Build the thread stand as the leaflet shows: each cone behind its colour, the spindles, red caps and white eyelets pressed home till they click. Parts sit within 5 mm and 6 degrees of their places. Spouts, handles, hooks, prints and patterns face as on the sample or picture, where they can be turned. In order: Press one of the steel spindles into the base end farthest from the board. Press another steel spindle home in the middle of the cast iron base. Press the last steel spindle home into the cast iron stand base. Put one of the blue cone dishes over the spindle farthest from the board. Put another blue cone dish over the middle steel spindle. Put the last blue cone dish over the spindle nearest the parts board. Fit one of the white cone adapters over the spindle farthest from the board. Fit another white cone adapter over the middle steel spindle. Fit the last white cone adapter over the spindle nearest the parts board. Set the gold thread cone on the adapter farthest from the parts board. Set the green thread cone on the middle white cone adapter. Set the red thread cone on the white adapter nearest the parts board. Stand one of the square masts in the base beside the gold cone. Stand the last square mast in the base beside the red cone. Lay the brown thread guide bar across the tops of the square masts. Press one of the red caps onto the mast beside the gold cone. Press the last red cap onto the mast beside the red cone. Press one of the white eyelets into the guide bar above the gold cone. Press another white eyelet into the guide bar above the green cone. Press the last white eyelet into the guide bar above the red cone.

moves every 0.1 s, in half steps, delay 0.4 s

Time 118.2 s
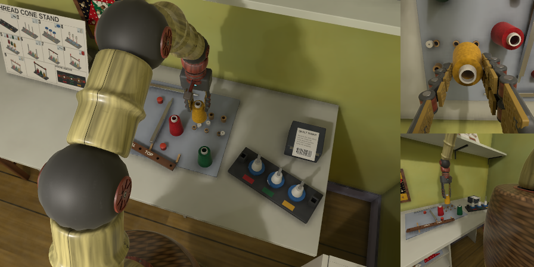C561 R489735406500600501403499525044e471587338

R582462430498510499500
R584462432498510499500
R584462432499510498500
R584462432499510498500
R584462432499510498500
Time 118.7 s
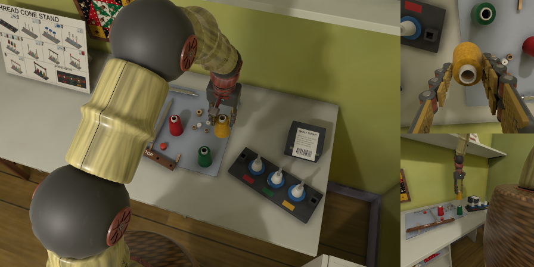C561 R509726386499600500406499534044e481576324

R584462432498510499500
R584462432498510499500
R586462433501510498500
R586462433501510498500
R584464432499510498500
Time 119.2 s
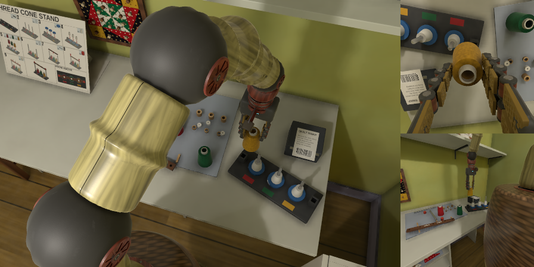C561 R532717368499600500409499542044e490569311

R584476432498512499500
R581496436498514499500
R562536451499514498500
R538568469499512498500
R515570485499508498500
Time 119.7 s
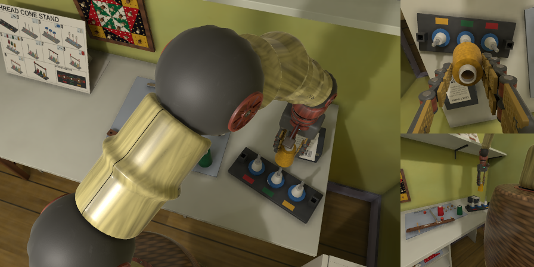C561 R552709353499600501413499550044e498565300

R503550497501506498500
R496524499
hold
hold
hold
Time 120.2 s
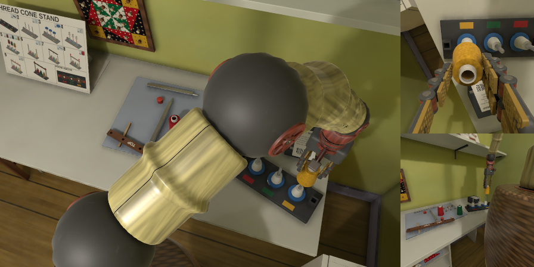C561 R568718340499600500420500559044e509573298

R502510501
R503520503501500502500
R501522502
R500516500
R497524497
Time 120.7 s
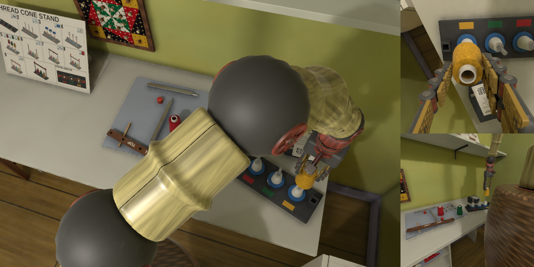C561 R568722340500600500421500561044e510575299

R497540495
R499562498
R499578498
R499574498
R499554498
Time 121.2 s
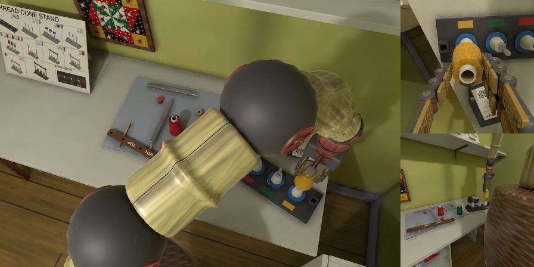C561 R569727341499600500421499561044e513579301

R497536497
R495528496
R499518498
R499510498
R499502498e515506513
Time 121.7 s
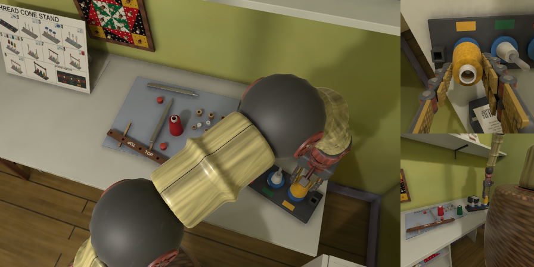C561 R569747341498600500421499561044e520591305

hold
hold
hold
R499498498500500500516
hold
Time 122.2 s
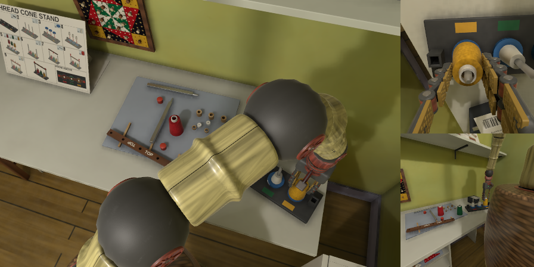C561 R569752341499600501421499561044e522595307

hold
hold
hold
hold
hold
hold
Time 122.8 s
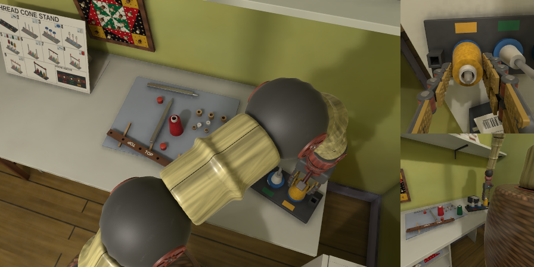C561 R569752341499600500421499561050e522595307

R497488497
R497470497
R498446499
R498424499
R487414502500498500500
R468416510500496500500
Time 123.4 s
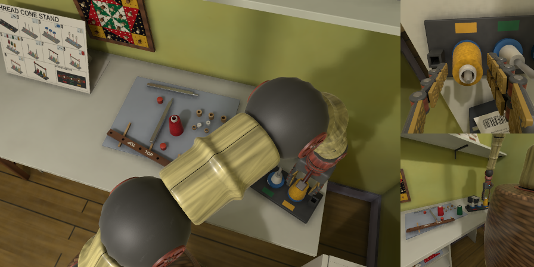C561 R569751340499600500421499561060e522594307

R442438521500494500500
R418472533499492502500
R404500539498490501500
R403510541500490500500
R403510541500490500500
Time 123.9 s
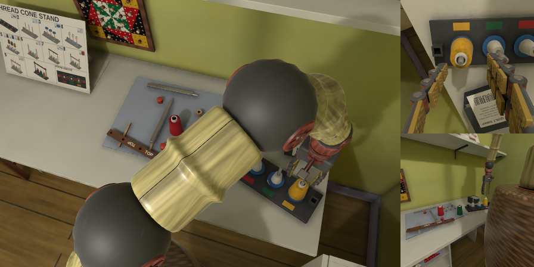C561 R565732342499600501419499559060e514581303

R402510537500490500500
R402508537502490501500
R402510539502490501500
R400512538501488502500
R403510541501488502500
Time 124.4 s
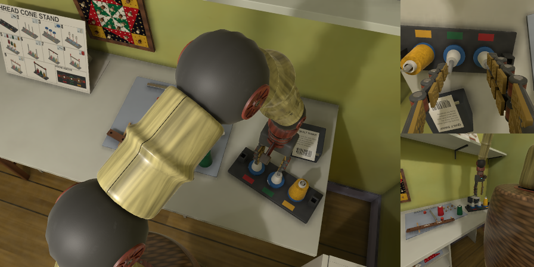C561 R540732353500600499414500552060e501576310

R404508539502490501500
R402508539502490501500
R404514537501490502500
R414522534499490502500
R435530525500490500500
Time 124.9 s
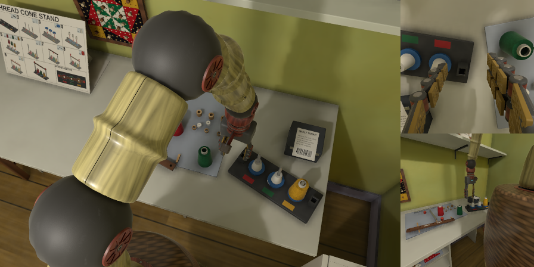C561 R514736364500600500410500543060e488576318

R463532514502492501500
R484524504
R496510499
hold
hold
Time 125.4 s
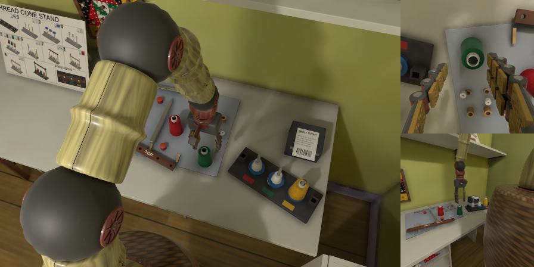C561 R492742373501600499406501534060e476579327

hold
R496512499
R494530498499500502500
R495540496
R499540498
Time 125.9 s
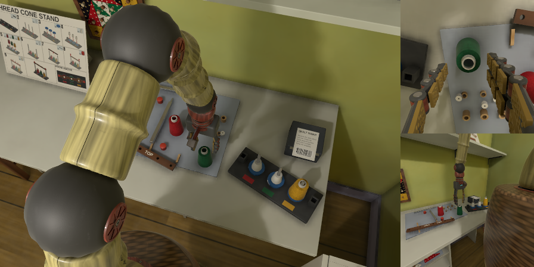C561 R492745374500600500406500534060e475582329

R499530498
R499520496
R499506498
hold
hold
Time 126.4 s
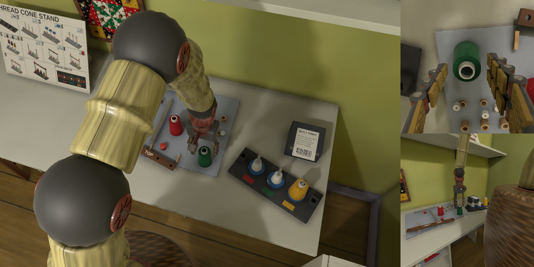C561 R491753374499600500406499534060e477588333

hold
R499498498500500500460
R499498498500500500460
R499496498500500500460
hold
hold
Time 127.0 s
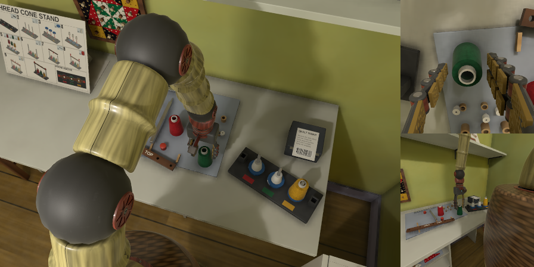C561 R491756374499600500406499534060e477590334

R499498498500500500460
R498498499500500500460
R498498499500500500490
R498498499501500498490
R499498498501500498490
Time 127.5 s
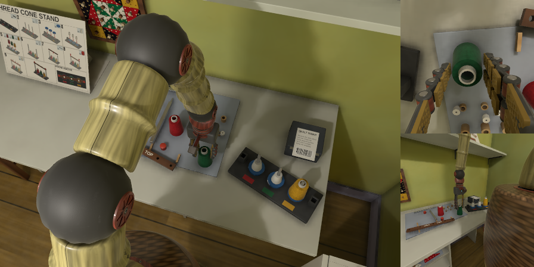C561 R491756374499600500406499534050e477590334

R499496498
R501480498
R504462495
R516444480500502500500
R532436459500506500500
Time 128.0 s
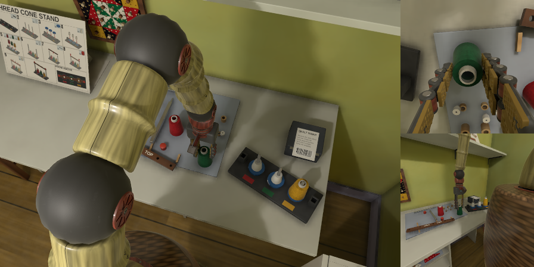C561 R491756374500600500406500533044e477590335

R552438448500508500500
R566446442500510500500
R574450444498512499500
R579450450498512499500
R582450459498512499500
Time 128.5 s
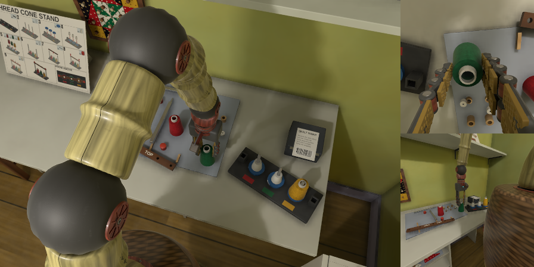C561 R495746370500600500406500535043e478582328

R583452463498512499500
R589450473499512498500
R591452480499512498500
R593454487499512498500
R593456493501512498500
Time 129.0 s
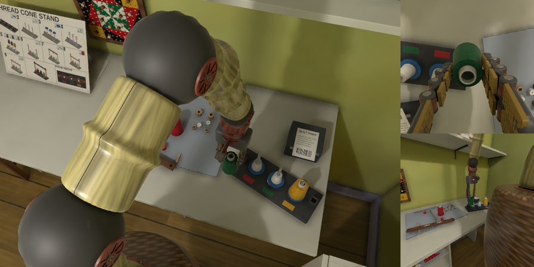C561 R515733356499600500411499545043e487572313

R590464498501512498500
R583474501501512498500
R556500501499510498500
R527518499499506498500
R505516497
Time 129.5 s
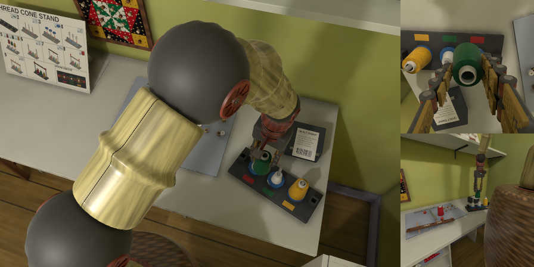C561 R537723352499600500415499553043e496569305

R499502498
hold
hold
hold
hold
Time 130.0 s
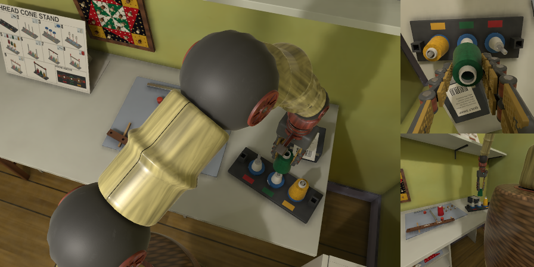C561 R552722352500600499420500560043e502572306

R500510500501500502500
R501520498
R501520496501500502500
R499514498
R497524497
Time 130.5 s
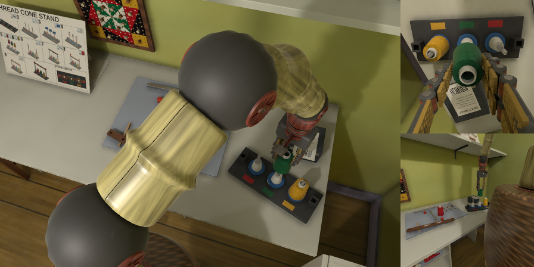C561 R552722352500600500420500560043e502572306

R497542497
R499564498
R501578498
R499572498
R499554498
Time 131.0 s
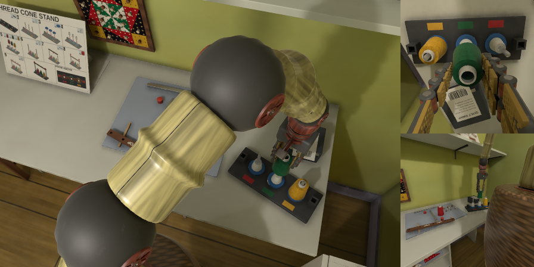C561 R553728352498600500420499560043e505577308

R497536497
R497526497
R499516498
R499510498
R498504499
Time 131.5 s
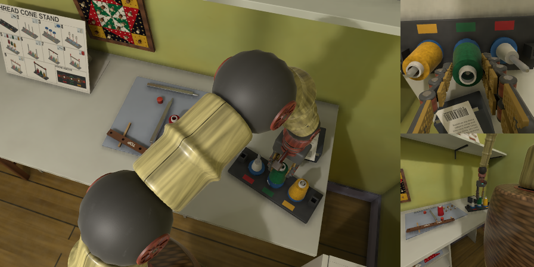C561 R553747353498600500420498560043e512589314

hold
hold
R499500498502500501517
hold
hold
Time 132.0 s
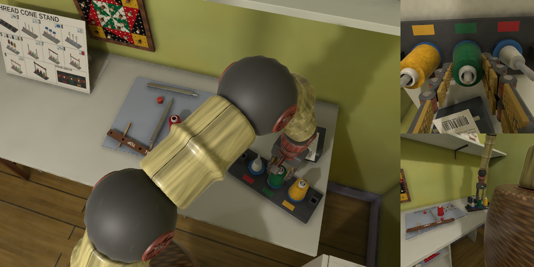C561 R553752352499600500420499560043e513593315

R499500498500500500500
hold
hold
hold
hold
